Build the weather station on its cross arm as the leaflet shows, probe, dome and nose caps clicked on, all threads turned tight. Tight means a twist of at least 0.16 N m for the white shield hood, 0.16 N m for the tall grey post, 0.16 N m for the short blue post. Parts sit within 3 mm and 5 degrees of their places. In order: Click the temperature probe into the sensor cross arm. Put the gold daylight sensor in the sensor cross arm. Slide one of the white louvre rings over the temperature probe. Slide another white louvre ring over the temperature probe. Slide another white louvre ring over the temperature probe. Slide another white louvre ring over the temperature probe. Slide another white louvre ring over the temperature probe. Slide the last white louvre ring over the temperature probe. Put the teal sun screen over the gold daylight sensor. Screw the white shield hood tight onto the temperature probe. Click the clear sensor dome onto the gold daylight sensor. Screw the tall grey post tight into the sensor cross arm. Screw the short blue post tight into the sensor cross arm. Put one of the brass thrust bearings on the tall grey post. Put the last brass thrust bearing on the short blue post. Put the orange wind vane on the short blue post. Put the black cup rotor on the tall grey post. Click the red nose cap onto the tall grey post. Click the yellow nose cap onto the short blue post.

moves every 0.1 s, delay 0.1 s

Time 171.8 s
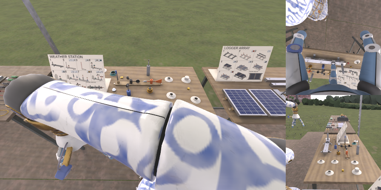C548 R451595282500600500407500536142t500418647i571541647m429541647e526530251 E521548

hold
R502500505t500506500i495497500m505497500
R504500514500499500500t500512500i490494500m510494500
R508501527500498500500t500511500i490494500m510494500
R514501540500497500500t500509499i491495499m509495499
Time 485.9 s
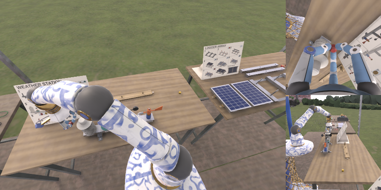C550 R393641323499600501465499594014t500485646i512507646m486508646e467555295 E486550

R534459506500506499500
R540466508499507499500
R545473509499508499500
R549481510500509499500
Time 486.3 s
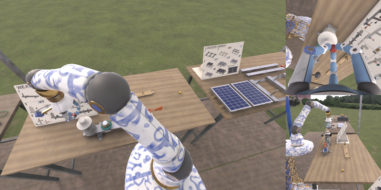C550 R408624326499600500474500597014t500485646i512507646m486508646e482542292 E486550

R551488510500510499500
R553494510500510499500
R554499511500509499500
R554503511500509499500
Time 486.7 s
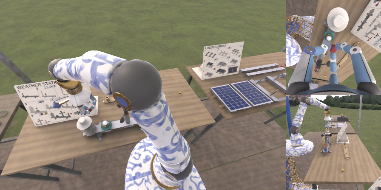C550 R431620331499600501488499599014t500485646i512507646m486508646e498533288 E486550

R554506511500510499500
R553507510500510499500
R552506510500509499500
R549505509500509499500
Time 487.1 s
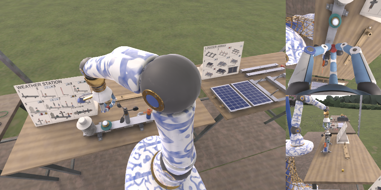C550 R454622335499600501502499600014t500485646i512507646m486508646e510529283 E486550

R540504507500507499500
R527501505500505499500
R515500503
hold
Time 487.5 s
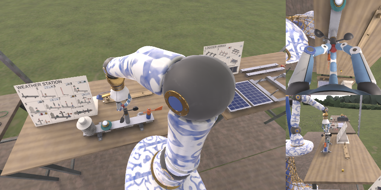C550 R469624338499600501512499599014t500485646i512507646m486508646e516528280 E486550

hold
hold
hold
hold
